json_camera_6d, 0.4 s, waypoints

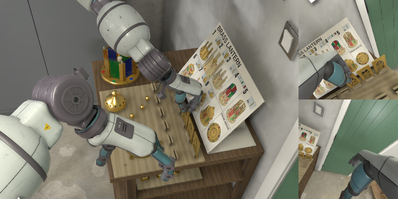R -35 142 779, -2 66 75, 99 11 -7, 119, tips 21 -14 152, 30 130 154, 6 130 155. L 138 31 1299, 2 65 76, -98 17 -12, 0, tips 21 -51 153, 29 -68 155, 6 -68 155. Base. Camera 1109, 2 -66 -75
{"right": {"position": [-0.035, 0.142, 0.779], "rotation": [0.131, -0.740, 0.660, 0.991, 0.111, -0.072], "gripper": 0.119, "thumb": [0.021, -0.014, 0.152], "index": [0.030, 0.130, 0.154], "middle": [0.006, 0.130, 0.155]}, "left": {"position": [0.138, 0.031, 1.299], "rotation": [0.213, 0.739, -0.639, -0.977, 0.175, -0.124], "gripper": 0.000, "thumb": [0.021, -0.051, 0.153], "index": [0.029, -0.068, 0.155], "middle": [0.006, -0.068, 0.155]}, "base": [0.000, 0.000, 0.000]}

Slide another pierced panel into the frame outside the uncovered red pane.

{"right": {"position": [-0.035, 0.142, 0.779], "rotation": [0.131, -0.740, 0.660, 0.991, 0.111, -0.072], "gripper": 0.119, "thumb": [0.021, -0.014, 0.152], "index": [0.030, 0.130, 0.154], "middle": [0.006, 0.130, 0.155]}, "left": {"position": [0.139, 0.019, 1.285], "rotation": [0.214, 0.738, -0.640, -0.977, 0.175, -0.124], "gripper": 0.000, "thumb": [0.024, -0.075, 0.144], "index": [0.029, -0.053, 0.148], "middle": [0.007, -0.059, 0.150]}, "base": [0.000, 0.000, 0.000]}
